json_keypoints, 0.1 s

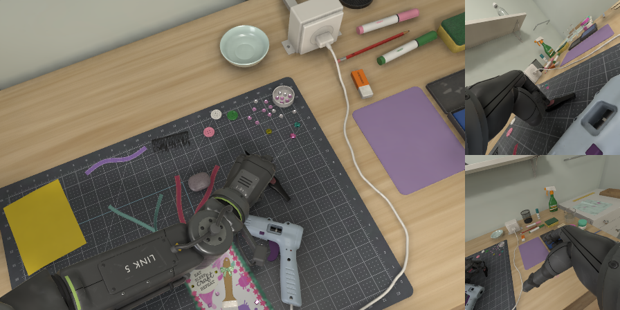R 508 -29 1000, -8 77 -64, 100 3 -9, 81, tips 13 -10 103, 18 89 104, 3 90 105, -11 90 102, -24 88 86. L 487 352 784, 48 -8 -88, -86 14 -48, 0, tips 18 -37 67, 15 -38 104, 5 -37 63, -9 -34 56, -19 -33 50. Camera 226 272 1486, 36 20 -91, 38 -92 -5
{"right": {"points": [517.4, -120.8, 1076.7, 458.1, -30.0, 1004.8, 558.2, -27.4, 995.8], "thumb": [12.5, -10.3, 103.3], "index": [17.8, 89.0, 104.3], "middle": [3.3, 89.6, 105.3], "ring": [-10.6, 89.9, 102.2], "little": [-23.6, 87.8, 85.8]}, "left": {"points": [429.7, 361.1, 888.6, 478.3, 353.0, 778.7, 495.6, 350.1, 788.4], "thumb": [17.6, -36.9, 67.4], "index": [15.0, -37.5, 103.6], "middle": [5.0, -36.8, 62.7], "ring": [-8.5, -33.8, 55.6], "little": [-19.0, -32.6, 49.9]}}

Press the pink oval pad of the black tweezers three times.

{"right": {"points": [517.1, -121.1, 1076.6, 457.7, -30.3, 1004.8, 557.9, -27.6, 995.9]}, "left": {"points": [429.9, 360.6, 881.3, 478.4, 352.4, 771.3, 495.6, 349.6, 781.0], "thumb": [17.7, -37.6, 67.8], "index": [14.9, -37.6, 103.7], "middle": [5.2, -36.1, 62.5], "ring": [-8.4, -33.6, 56.0], "little": [-18.6, -32.8, 49.7]}}
